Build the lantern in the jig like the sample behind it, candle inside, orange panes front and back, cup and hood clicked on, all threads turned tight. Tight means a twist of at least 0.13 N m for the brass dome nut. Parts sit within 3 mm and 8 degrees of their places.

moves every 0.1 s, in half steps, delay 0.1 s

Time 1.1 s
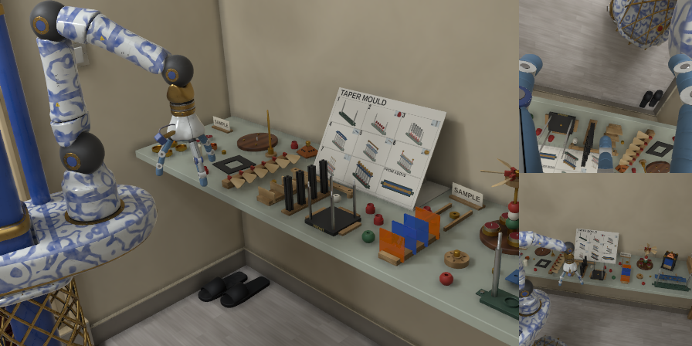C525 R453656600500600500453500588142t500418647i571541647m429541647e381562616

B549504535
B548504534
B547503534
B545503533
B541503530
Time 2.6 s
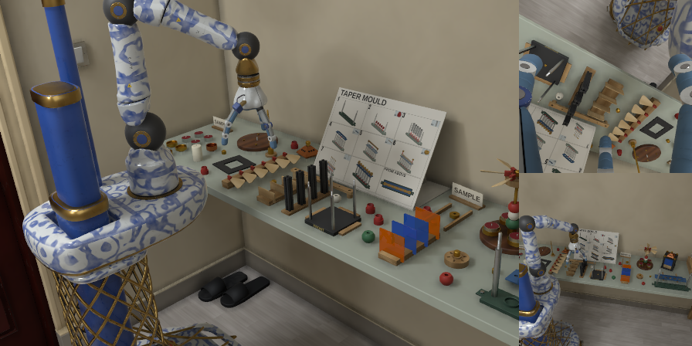C525 R487656643499600500436500577142t500418647i571541647m429541647e412562643

R498502515t500506500i495497500m505497500
R494504532500502500500t500512500i490494500m510494500
R491506556500504500500t500511500i490494500m510494500
R487508579500506500500t500509499i491495499m509495499
R484512597500506500500t500506500i491495500m509495500
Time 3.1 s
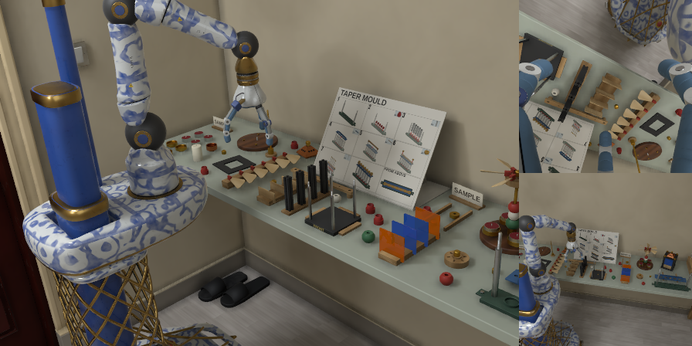C525 R485657654499600500438500578121t500431647i559534647m441534647e412562644

R482514607503506500500t500505500i490495500m510495500
R482514609503508500500t500506500i490494500m510494500
R482514609503508500500t500507500i490494500m510494500
R484514611503506500500t500508500i490494500m510494500
R482514612503506500500t500508500i490494500m510494500
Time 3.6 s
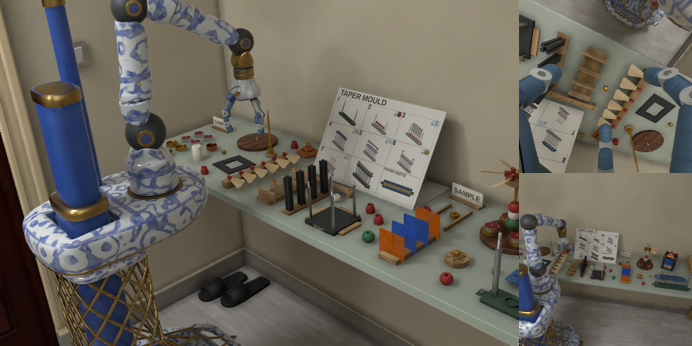C525 R481661682500600500443500582092t500441647i545526647m455526647e418562647

R481514611500508500500t500508500i490494500m510494500
R481514611501508501500t500508500i490494500m510494500
R481516611503508500500t500509500i496497500m504497500
R479516609503508500500t500510500i495497500m505497500
R475518608503508500500t500512500i496498500m504498500
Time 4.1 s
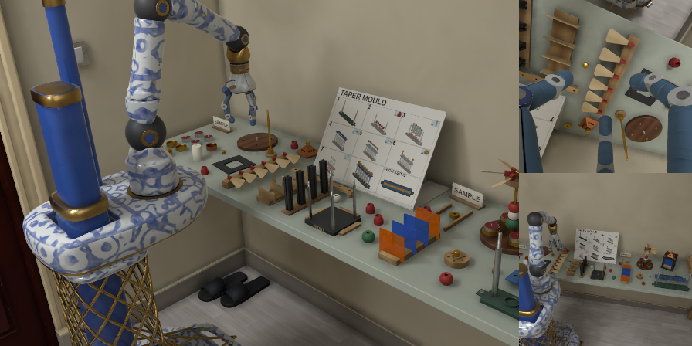C525 R477665711500600499449501586066t500455647i534519647m466519647e432565656

R472522607503508500500t500503500i495497499m505497499
R468524606501508499500t500515496i479488492m521488492
R464524604501508499500t500504500i499500500m501500500
R460528602503508500500t500510498i492495497m508495497
R460530600503508500500t500497501i510506503m490506503
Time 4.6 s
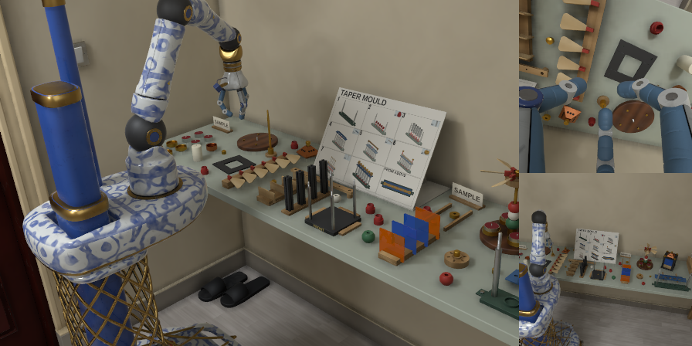C525 R469671739500600499456500590042t500467646i523513645m477513645e442572672

R458532597501508499500t500498501
R453532595501508499500
R449534596503510500500
R449536593503510500500
R448538589503510500500
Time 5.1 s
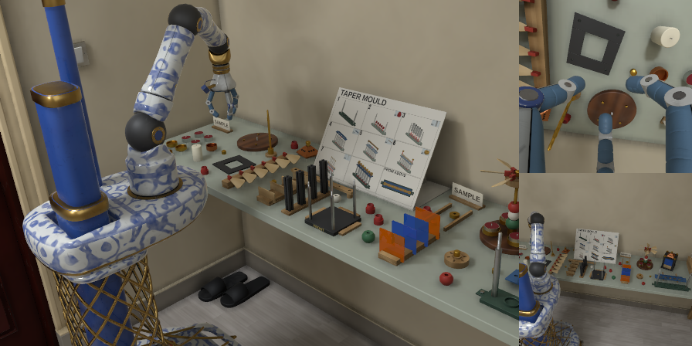C525 R457680765500600499463500593053t500465647i530517646m470517646e444584692

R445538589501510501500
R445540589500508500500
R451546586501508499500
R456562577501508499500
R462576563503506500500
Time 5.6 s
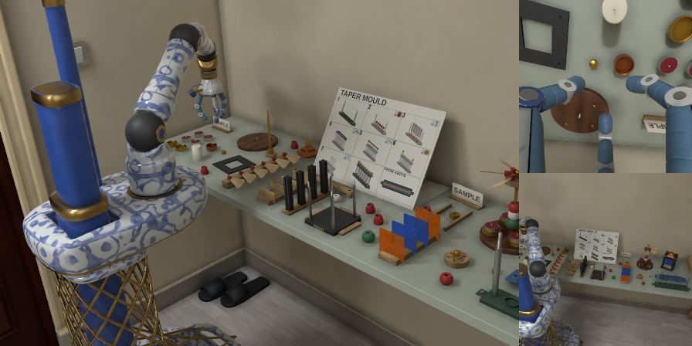C525 R443692788500600499471501596054t500465647i530517646m470517646e438603712

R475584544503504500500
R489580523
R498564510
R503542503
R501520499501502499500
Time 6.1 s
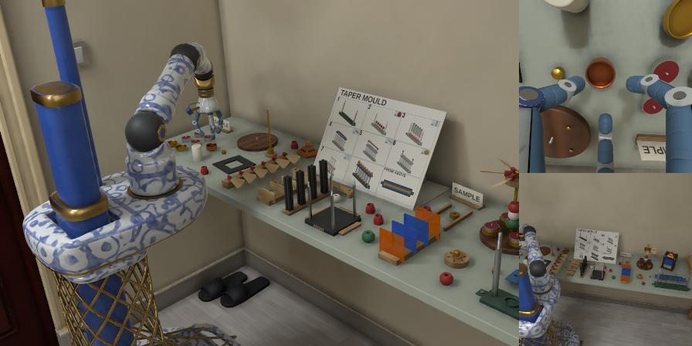C525 R440710795499600500473500596054t500465647i530517646m470517646e436617720

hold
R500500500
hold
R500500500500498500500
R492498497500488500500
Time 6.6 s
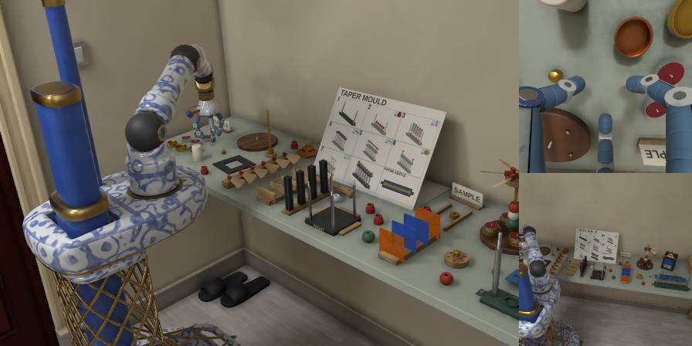C525 R440711794500600500473500596054t500465647i530517646m470517646e435617720

R481498493500474500500
R468498488500456500500e502486493
R456498483500440500500e503482492
R451496482500434500500
R453498483500436500500
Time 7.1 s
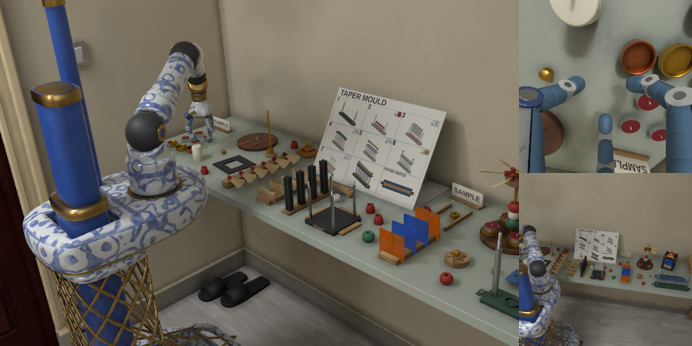C525 R430710791500600500436500577054t500465647i530517646m470517646e435613718

R462498488500450500500
R476498492500466500500
R488500495500482500500
R496500498
hold
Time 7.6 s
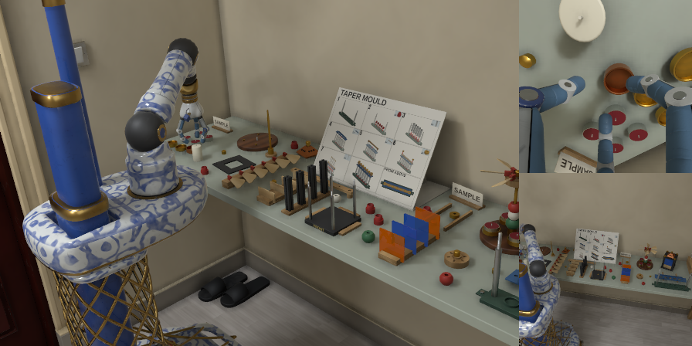C525 R425710790500600500417500556054t500465647i530517646m470517646e435612718

hold
R489504497
R479512495500502500500
R476522494
R483530496499502501500
R490530498
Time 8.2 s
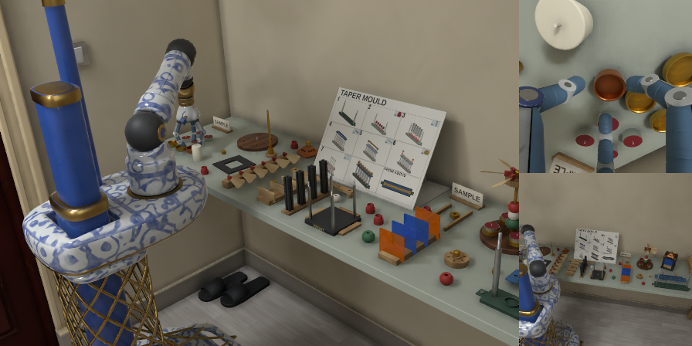C525 R420715789500600500418500557054t500465647i530517646m470517646e433613719

R497526500
R499516499
hold
hold
Rt500503500i498499500m502499500
Rt500505500i496498500m504498500
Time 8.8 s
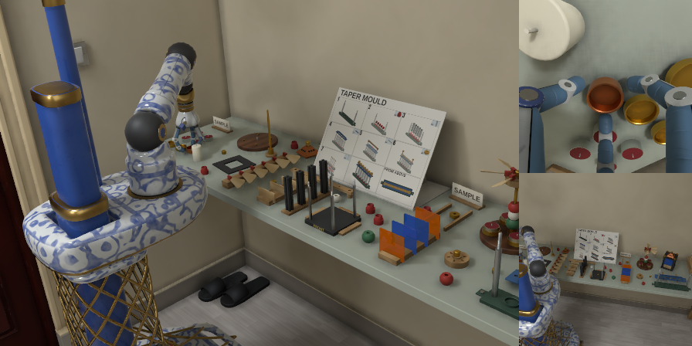C525 R420718789500600500418500557054t500466647i530517646m470517646e433615720

Rt500505500
Rt500505500i496498500m504498500
Rt500505500i496498500m504498500
Rt500505500i496498500m504498500
Rt500505500i496498500m504498500
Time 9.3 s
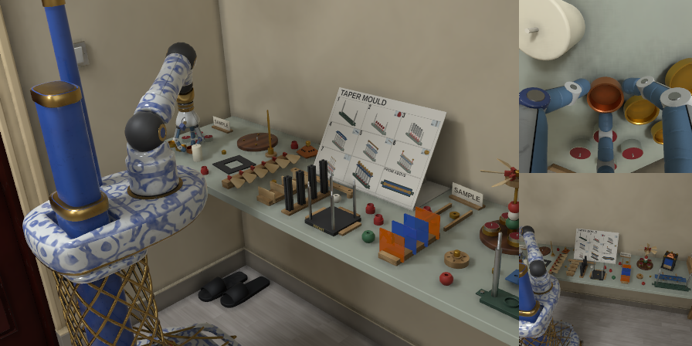C525 R420718789500600500418500557041t500473647i525515646m475515646e433615720

Rt500504499i496497499m504497499
Rt500511495i486491494m514491494
Rt500519491i476486487m524485487
Rt500521490i474485485m526484485
hold
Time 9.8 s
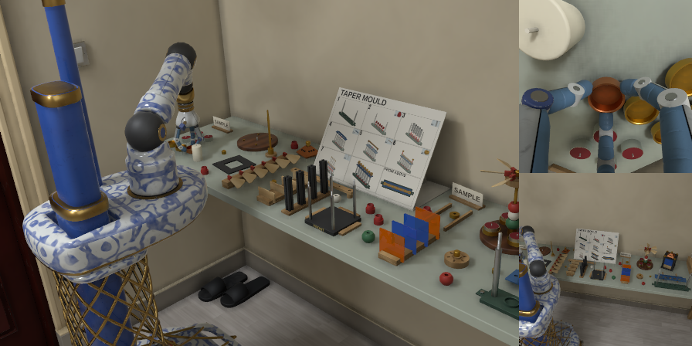C525 R420718789500600500418500557036t500476646i523513646m477514646e433615720

hold
R501484499i475486486
R501466499
R500442500
R501424499
